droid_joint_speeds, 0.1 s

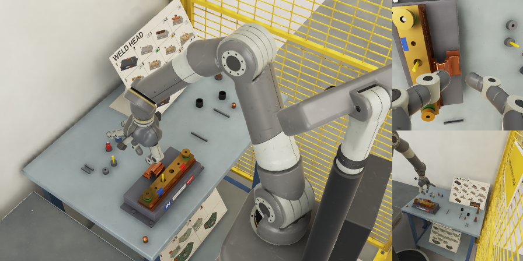R joints 28 20 19 121 -24 41 6, 526 -95 167, 9 -4 -100, 96 -27 10, 20, tips 0 -22 175, 30 124 157, 0 21 178, -30 123 158. Torso joints 831. Camera -69 748 1446, 29 -59 -75, -89 -45 0

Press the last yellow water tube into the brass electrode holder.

[-0.16, 0.52, -0.11, -0.74, -0.13, 0.23, -0.02, 0.87, 0.000, 0.000, 0.000, 0.000, 0.011, -0.011, 0.000, 0.000, 0.000, 0.000, 0.000, 0.000, 0.000]
